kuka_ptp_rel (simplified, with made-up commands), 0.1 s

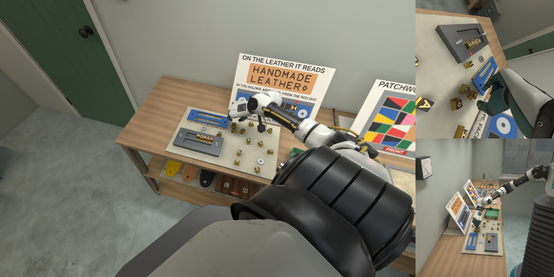R joints -8 55 88 75 -42 -65, 418 -515 69, 27 -26 -93, 70 71 0, 15, tips 15 26 124, 15 68 126, 6 43 73, -10 40 66, -22 40 59. Torso joints 447. Base. Head -38 55. Camera 47 -51 739, 45 -36 -82, -62 -78 0

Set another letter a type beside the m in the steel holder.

PTP_REL {A1 0.52, A2 -0.65, A3 -0.62, A4 -0.23, A5 -0.30, A6 -0.59}
GRIP(14.5)
